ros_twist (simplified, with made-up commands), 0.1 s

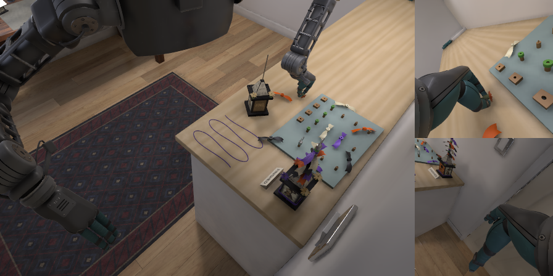R 412 -385 1016, 1 0 -100, 78 63 0, 96, tips 15 -12 123, 21 106 124, 4 106 125, -13 107 122. L 112 525 821, 0 1 -100, 11 -99 -1, 1, tips 16 -35 124, 16 -58 125, 7 -44 71, -10 -40 63. Base. Camera 717 -247 1612, -55 28 -79, 43 90 1

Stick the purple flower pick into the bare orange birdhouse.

right_twist: {linear: {x: 0.000, y: 0.000, z: 0.000}, angular: {x: 0.00, y: 0.00, z: 0.00}}
right_gripper: {position: 0.096}
right_thumb: {thumb_x: 0.000, thumb_y: 0.000, thumb_z: 0.000}
right_index: {index_x: 0.000, index_y: 0.000, index_z: 0.000}
right_middle: {middle_x: 0.000, middle_y: 0.000, middle_z: 0.000}
right_ring: {ring_x: 0.000, ring_y: 0.000, ring_z: 0.000}
left_twist: {linear: {x: -0.011, y: 0.000, z: -0.005}, angular: {x: 0.00, y: 0.00, z: 0.00}}
left_gripper: {position: 0.000}
left_thumb: {thumb_x: 0.000, thumb_y: 0.000, thumb_z: 0.000}
left_index: {index_x: 0.000, index_y: 0.000, index_z: 0.000}
left_middle: {middle_x: 0.000, middle_y: 0.000, middle_z: 0.000}
left_ring: {ring_x: 0.000, ring_y: 0.000, ring_z: 0.000}
cmd_vel: {linear: {x: 0.000, y: 0.000}, angular: {z: 0.00}}
